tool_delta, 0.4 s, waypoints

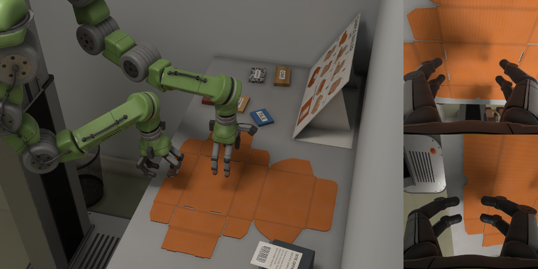R -166 1201 1236, 14 99 -3, 97 -15 -21, 34, tips 18 -26 131, 18 25 130, -18 25 130, -18 -25 130. L 24 1168 1260, -1 100 1, -28 1 -96, 106, tips 18 61 146, 18 -61 146, -18 -61 146, -18 61 146. Base. Camera 1253, -3 65 76, 100 4 0

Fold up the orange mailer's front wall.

R499498502499499509501t500501500i500500500m500500500r500500500 L509517504499501500499t500499500i500500501m500500501r500500501 B500500500
